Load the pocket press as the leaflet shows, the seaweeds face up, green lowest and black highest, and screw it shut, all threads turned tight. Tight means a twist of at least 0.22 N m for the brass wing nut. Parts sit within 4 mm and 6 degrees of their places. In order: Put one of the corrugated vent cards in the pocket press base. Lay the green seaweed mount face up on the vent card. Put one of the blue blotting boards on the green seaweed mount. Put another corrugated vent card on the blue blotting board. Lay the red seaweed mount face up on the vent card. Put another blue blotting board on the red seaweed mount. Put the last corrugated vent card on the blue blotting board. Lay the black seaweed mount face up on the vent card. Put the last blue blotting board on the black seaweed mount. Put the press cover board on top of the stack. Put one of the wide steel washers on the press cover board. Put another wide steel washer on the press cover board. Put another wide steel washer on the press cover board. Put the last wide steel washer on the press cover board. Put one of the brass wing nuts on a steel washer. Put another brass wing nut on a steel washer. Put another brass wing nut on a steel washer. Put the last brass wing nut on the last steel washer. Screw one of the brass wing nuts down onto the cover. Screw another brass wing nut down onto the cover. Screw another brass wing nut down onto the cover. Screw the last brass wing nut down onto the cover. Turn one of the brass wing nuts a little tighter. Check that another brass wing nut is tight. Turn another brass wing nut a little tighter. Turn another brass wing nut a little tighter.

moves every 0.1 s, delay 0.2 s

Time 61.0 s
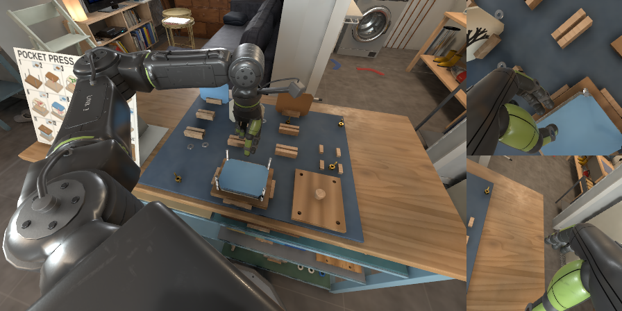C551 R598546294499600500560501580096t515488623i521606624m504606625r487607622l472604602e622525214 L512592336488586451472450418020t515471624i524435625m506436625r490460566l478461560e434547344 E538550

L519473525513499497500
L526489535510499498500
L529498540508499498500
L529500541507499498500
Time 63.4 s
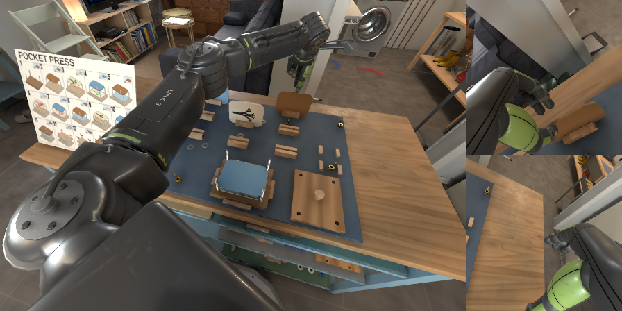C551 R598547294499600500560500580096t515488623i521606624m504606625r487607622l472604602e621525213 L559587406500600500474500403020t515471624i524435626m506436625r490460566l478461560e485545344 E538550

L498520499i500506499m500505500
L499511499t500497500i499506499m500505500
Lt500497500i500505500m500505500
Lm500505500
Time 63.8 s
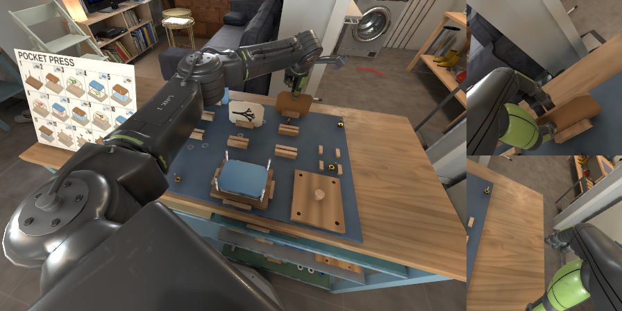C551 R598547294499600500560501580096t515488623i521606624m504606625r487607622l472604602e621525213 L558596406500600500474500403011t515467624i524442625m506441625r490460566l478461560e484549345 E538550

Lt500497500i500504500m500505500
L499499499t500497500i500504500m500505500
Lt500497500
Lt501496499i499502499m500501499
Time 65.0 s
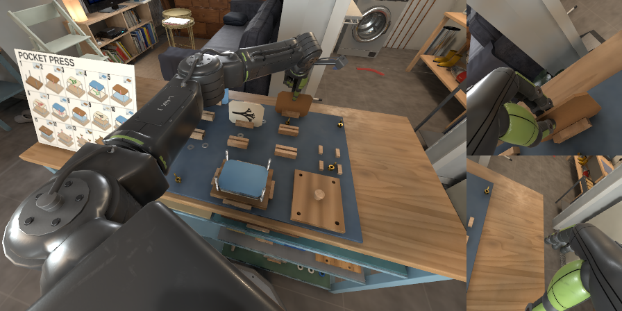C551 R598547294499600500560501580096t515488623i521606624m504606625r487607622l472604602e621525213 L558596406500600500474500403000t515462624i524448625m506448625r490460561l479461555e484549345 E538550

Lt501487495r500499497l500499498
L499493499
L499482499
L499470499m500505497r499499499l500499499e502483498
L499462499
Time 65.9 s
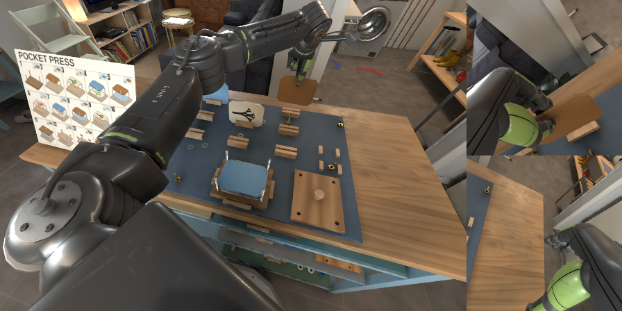C551 R598547294499600500560501580096t515488623i521606624m504606625r487607622l472604602e621525213 L556577403499600498474497403000t515462624i524448625m507448625r490458557l478459552e483539344 E538550

L469496458487500504500e469496506
L469500456486500504500e470499505
L469501455486500504500e469500503
L469502455486500504500
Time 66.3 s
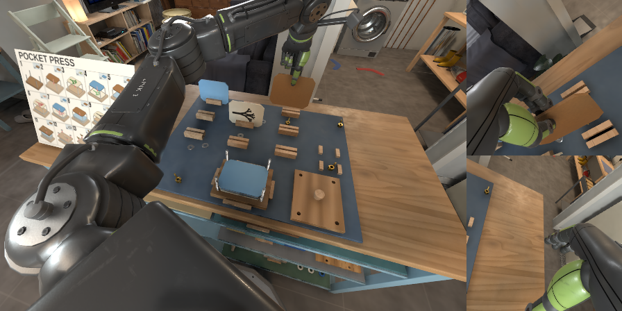C551 R598547294499600500560501580096t515488623i521606624m504606625r487607622l472604602e622526213 L547573388496599484474483405000t515462624i524448625m506448625r490458556l478458551e473537346 E538550

L469502455486500504500
L469501455486500504500
L469503455486500505500
L470505455485500505500e476504499
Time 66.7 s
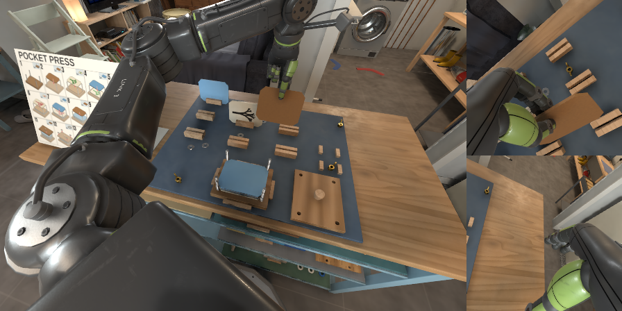C551 R598547294499600500560501580096t515488623i521606624m504606625r487607622l472604602e622525213 L534573369491593465476464410000t515462624i524448625m506448625r490458556l478458551e461537347 E538550

L471507455483500505500
L471508455482500505500
L472510456482500505500
L473511457483500505500
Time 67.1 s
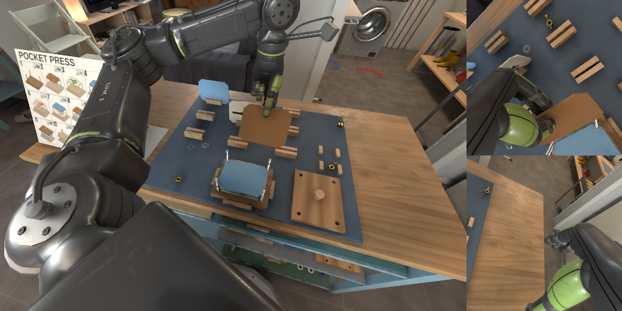C551 R598547294499600500560501580096t515488623i521606624m504606625r487607622l472604602e622525214 L522575349485583446478444420000t515462624i524448625m506448625r490458556l478458551e450539347 E538550

L477510463485500504500
L483507472488500503500
L490504483492500502500
L496501492
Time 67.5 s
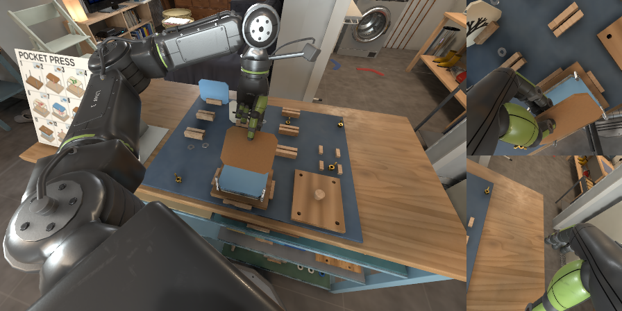C551 R598547294499600500560501580096t515488623i521606624m504606625r487607622l472604602e622525214 L511578332481568429482427434000t515462624i524448625m506448625r490458556l478458551e442544346 E538550

hold
hold
hold
hold
L500506499504498499500
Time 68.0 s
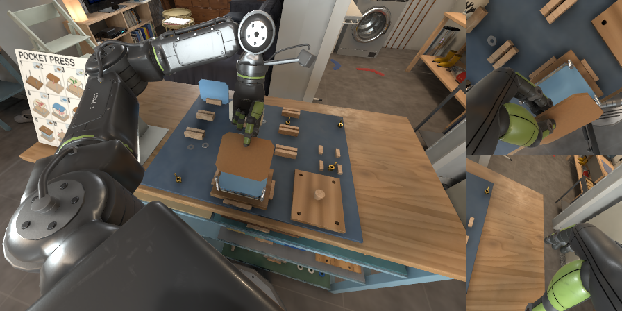C551 R598547294499600500560501580096t515488623i521606624m504606625r487607622l472604602e622525214 L509579329480564426483423438000t515462624i524448625m506448625r490458556l478458551e440546346 E538550

L501513499508497499500
L500520498506498499500
L499523497503499499500e496506499
L499521497e496506499
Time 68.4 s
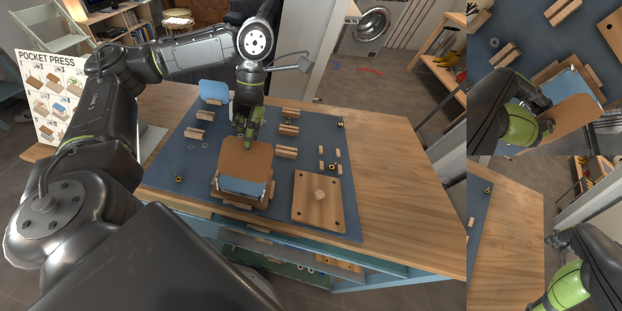C551 R598547294499600500560501580096t515488623i521606624m504606625r487607622l472604602e622525214 L510583329482569430484428433000t515462624i524448625m506448625r490458556l478458551e439546345 E538550

L499516497e496503499
L499512495e499505500
L499506495e500504500
L499503496e499501499
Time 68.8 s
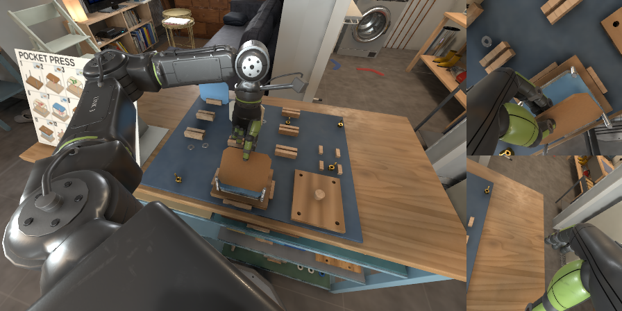C551 R598547294499600500560501580096t515488623i521606624m504606625r487607622l472604602e622526213 L510592328483570431484429432000t515462624i524448625m506448625r490458556l478458551e437549345 E538550

L499501499t501491497i498505498m500505498
L500503501t500497499i499502499m500502499
L502506504t500501500i500499500m500499500
L502511505t500503500i501497500m500497500
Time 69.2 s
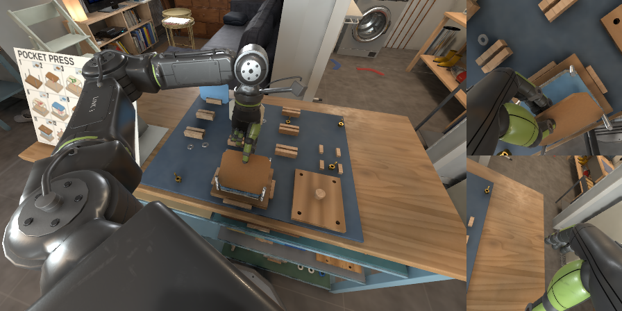C551 R598546294499600500560501580096t515488623i521606624m504606625r487607622l472604602e622525214 L509593328483570431484429432000t515462624i524448625m506448625r490458556l478458551e437549345 E538550

L502512506501500500500t500505500i500495500m500495500
L502512506502500499500t500508501i500489500m500490500r500500503l501502502
L502511506504500499500t500505501i500492500m500493500r500501504l500501503
L502508507506500498500t500501500r500500505l501502505
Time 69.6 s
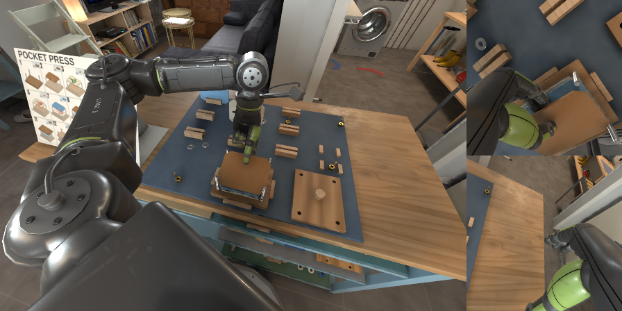C551 R598546294499600500560501580096t515488623i521606624m504606625r487607622l472604602e622525214 L511599331483571432484430431011t515468624i524442625m506442625r490458557l478458551e437551345 E538550

L502504507507500498500r500500504l500501503
L502502508508500498500r500500504l501502503
L502501507508500498500l501501503
L501500504r500500502
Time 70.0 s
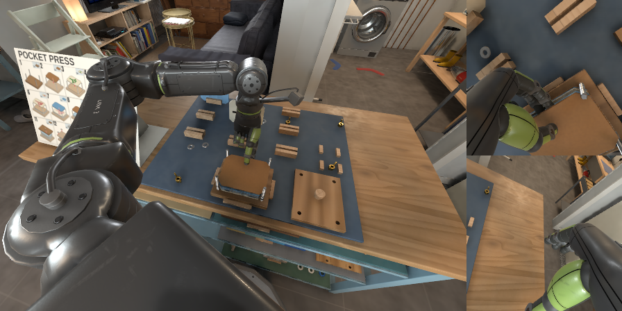C551 R598546294499600500560500580096t515488623i521606624m504606625r487607622l472604602e622525214 L511602334485577438482436425016t515469624i524439625m506438625r490458562l478460556e437552345 E538550

Lr500500502
Lr500501501l500500501
Lr500501501l500500501
L500497499501500500500t500502500i500498500m500498500r500501501
L499488498504500499500
